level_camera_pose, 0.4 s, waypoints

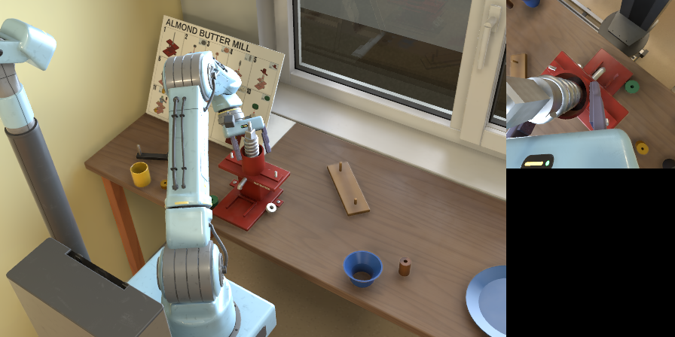R -114 1143 1269, 21 71 -68, -96 0 -29, 68. Camera 1295, -5 68 73, 100 7 0
R472786567521571432404500471068

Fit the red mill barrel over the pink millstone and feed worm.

R470784569521571433404500471072
